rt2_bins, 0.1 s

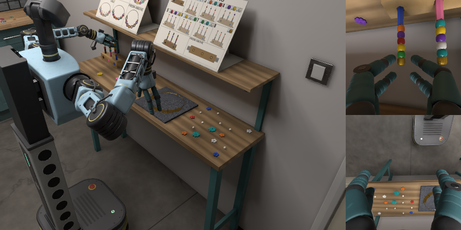R 249 -349 1072, 0 0 -100, 0 100 0, 112, tips 19 -66 131, 19 66 131, -19 66 131, -19 -66 131. L 619 483 970, 85 -19 -49, 23 97 1, 25, tips 18 21 131, 19 -21 131, -19 -21 131, -19 21 131. Base. Camera -314 -1143 1706, 54 61 -58, 75 -66 1

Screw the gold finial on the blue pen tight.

0 128 128 128 128 128 128 0 128 128 128 128 128 128 128 128 128 128 128 128 129 127 128 127 128 145 197 128 128 128 128 128 128 128 128 128 128 128 128 128 128 128
